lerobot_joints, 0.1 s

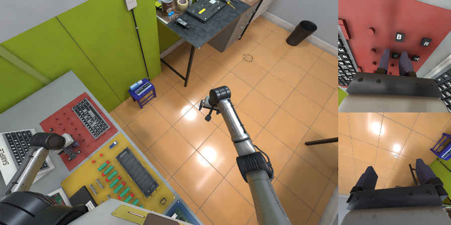R joints 38 14 -42 73 33 -95 33, 565 -139 58, 0 0 -100, 0 100 0, 94. L joints -44 37 30 108 47 -79 48, 162 559 25, 0 1 -100, -86 51 0, 26. Torso joints 451. Camera 214 14 772, 35 9 -93, 26 -97 0
{"right_j1.pos": 37.5, "right_j2.pos": 14.0, "right_j3.pos": -41.8, "right_j4.pos": 73.1, "right_j5.pos": 33.4, "right_j6.pos": -95.1, "right_j7.pos": 33.4, "right_grip.pos": 100, "left_j1.pos": -44.2, "left_j2.pos": 37.0, "left_j3.pos": 30.3, "left_j4.pos": 108.1, "left_j5.pos": 47.2, "left_j6.pos": -79.2, "left_j7.pos": 47.7, "left_grip.pos": 28, "t1.pos": 451.5}

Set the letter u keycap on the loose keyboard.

{"right_j1.pos": 37.5, "right_j2.pos": 14.0, "right_j3.pos": -41.8, "right_j4.pos": 73.1, "right_j5.pos": 33.4, "right_j6.pos": -95.1, "right_j7.pos": 33.4, "right_grip.pos": 100, "left_j1.pos": -44.0, "left_j2.pos": 36.9, "left_j3.pos": 29.9, "left_j4.pos": 107.6, "left_j5.pos": 47.0, "left_j6.pos": -78.7, "left_j7.pos": 47.4, "left_grip.pos": 11, "t1.pos": 451.5}
